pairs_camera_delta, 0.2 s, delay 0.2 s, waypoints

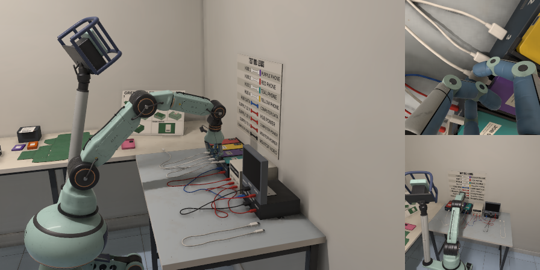R 52 106 1819, -4 89 46, 98 -6 21, 19, tips 0 28 102, 12 3 133, -12 3 132. Base. Camera 710, -2 -95 -30

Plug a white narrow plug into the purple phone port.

position x=+6 y=-1 z=+1 rotation rx=+1.2 ry=+0.2 rz=-0.8 grip=-15 thumb thumb_x=+0 thumb_y=+0 thumb_z=+0 index index_x=-11 index_y=+0 index_z=-6 middle middle_x=+10 middle_y=-1 middle_z=-5 | base forward=+0 left=+0 turn_left=+0.0
